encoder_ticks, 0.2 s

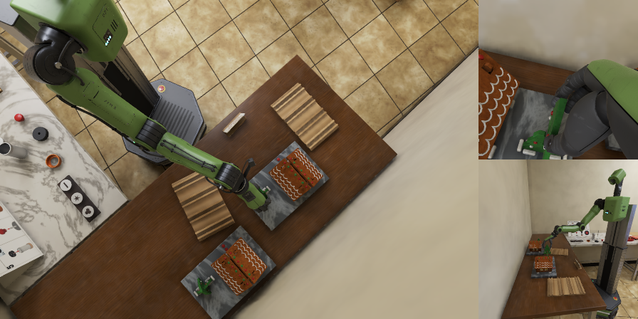R joints 39 6 57 -57 39, 712 -217 150, 15 29 -94, 82 -57 -4, 40, tips 13 27 125, 25 80 126, 4 83 125, -12 84 122. Torso joints 886. Base. Camera 666 -317 1397, -6 14 -99, 92 40 0
2487,2119,2699,1394,2492,40,13,27,125,25,80,126,4,83,125,-12,84,122,886,0,0,2048

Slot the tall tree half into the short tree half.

2488,2117,2657,1436,2492,25,15,34,124,24,73,125,4,83,125,-12,84,122,886,0,0,2048
